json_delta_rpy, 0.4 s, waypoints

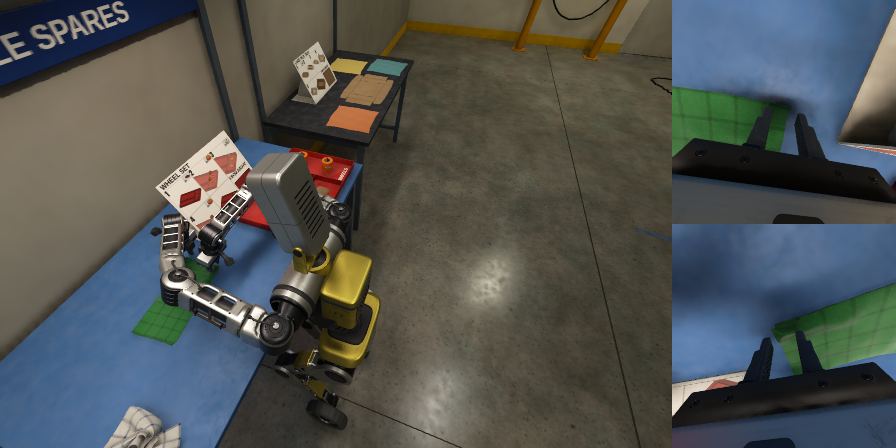R 465 15 33, 29 1 -96, -2 100 0, 33. L 584 19 32, 17 0 -99, 2 -100 0, 33. Base. Camera -219 475 1005, 25 -63 -74, -93 -37 0

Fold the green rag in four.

{"right": {"position": {"x": 0.4, "y": -0.8, "z": -15.7}, "rotation": {"roll": 0.2, "pitch": -0.3, "yaw": 0.0}}, "left": {"position": {"x": -0.9, "y": -0.1, "z": -16.6}, "rotation": {"roll": -0.1, "pitch": -0.4, "yaw": 0.0}}, "base": {"forward": -0.2, "left": 0.0, "turn_left": 0.0}}
